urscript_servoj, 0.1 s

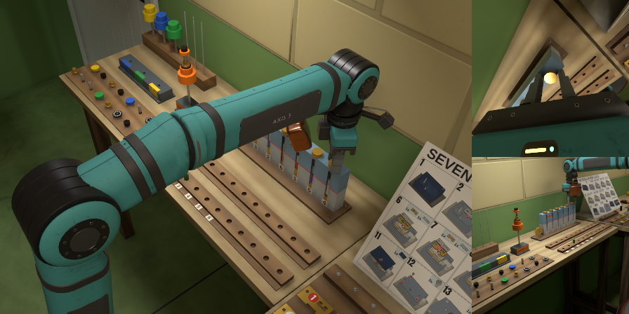R joints 17 3 93 0 84 -144, 659 -183 137, 0 0 -100, -80 -60 0, 31. Camera -64 -468 885, 57 44 -70, 60 -80 -1
servoj([0.2980, 0.0468, 1.6209, 0.0030, 1.4729, -2.5079])
rq_move(184)

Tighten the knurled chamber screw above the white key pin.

servoj([0.2989, 0.0469, 1.6203, 0.0026, 1.4750, -2.8281])
